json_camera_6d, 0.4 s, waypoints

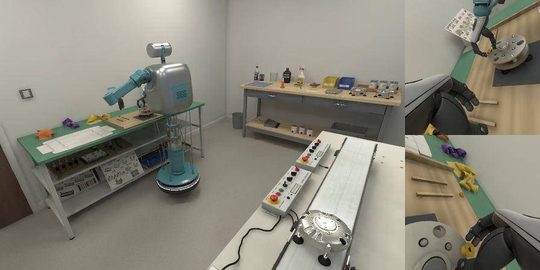R -673 -315 2345, 5 91 41, -98 -4 21, 33, tips 15 23 124, 24 70 125, 7 71 126. L -806 -268 2100, 5 91 41, 7 40 -91, 34, tips 15 -22 124, 24 -71 125, 7 -71 125. Base. Camera 739, -4 -91 -41
{"right": {"position": [-0.673, -0.315, 2.345], "rotation": [-0.207, 0.415, -0.886, -0.977, -0.040, 0.209], "gripper": 0.033, "thumb": [0.015, 0.023, 0.124], "index": [0.024, 0.070, 0.125], "middle": [0.007, 0.071, 0.126]}, "left": {"position": [-0.806, -0.268, 2.100], "rotation": [0.997, -0.069, 0.042, 0.066, 0.402, -0.913], "gripper": 0.034, "thumb": [0.015, -0.022, 0.124], "index": [0.024, -0.071, 0.125], "middle": [0.007, -0.071, 0.125]}, "base": [0.000, 0.000, 0.000]}

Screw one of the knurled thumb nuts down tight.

{"right": {"position": [-0.674, -0.316, 2.344], "rotation": [0.305, 0.372, -0.877, -0.951, 0.161, -0.262], "gripper": 0.030, "thumb": [0.015, 0.025, 0.124], "index": [0.024, 0.068, 0.125], "middle": [0.007, 0.068, 0.126]}, "left": {"position": [-0.807, -0.268, 2.100], "rotation": [0.997, -0.068, 0.042, 0.066, 0.402, -0.913], "gripper": 0.034, "thumb": [0.015, -0.022, 0.124], "index": [0.024, -0.072, 0.126], "middle": [0.007, -0.071, 0.125]}, "base": [0.000, 0.000, 0.000]}
